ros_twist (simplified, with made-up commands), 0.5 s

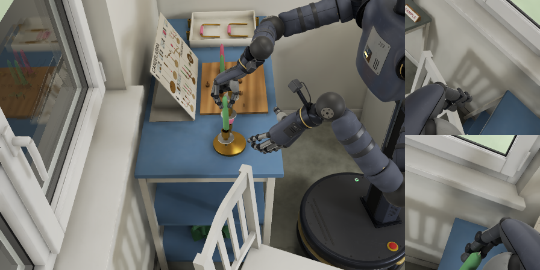R 623 12 312, 12 27 -96, 93 -37 1, 11, tips 16 32 124, 24 57 126, 7 60 125, -10 43 56, -22 41 51. L 551 219 394, 25 -80 -55, -75 -52 42, 96, tips 15 12 123, 21 -106 124, 4 -106 125, -13 -107 122, -28 -104 102. Base. Camera 843 1122 1332, -9 -69 -72, -98 18 -6

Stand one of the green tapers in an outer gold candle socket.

right_twist: {linear: {x: 0.001, y: -0.001, z: -0.007}, angular: {x: 0.01, y: -0.02, z: 0.00}}
right_gripper: {position: 0.000}
right_thumb: {thumb_x: 0.000, thumb_y: 0.000, thumb_z: 0.000}
right_index: {index_x: 0.000, index_y: 0.000, index_z: 0.000}
right_middle: {middle_x: 0.000, middle_y: 0.000, middle_z: 0.000}
right_ring: {ring_x: 0.000, ring_y: 0.000, ring_z: 0.000}
right_little: {little_x: 0.000, little_y: 0.000, little_z: 0.000}
left_twist: {linear: {x: 0.000, y: 0.000, z: 0.000}, angular: {x: 0.00, y: 0.00, z: 0.00}}
left_gripper: {position: 0.096}
left_thumb: {thumb_x: 0.000, thumb_y: 0.000, thumb_z: 0.000}
left_index: {index_x: 0.000, index_y: 0.000, index_z: 0.000}
left_middle: {middle_x: 0.000, middle_y: 0.000, middle_z: 0.000}
left_ring: {ring_x: 0.000, ring_y: 0.000, ring_z: 0.000}
left_little: {little_x: 0.000, little_y: 0.000, little_z: 0.000}
cmd_vel: {linear: {x: 0.000, y: 0.000}, angular: {z: 0.000}}
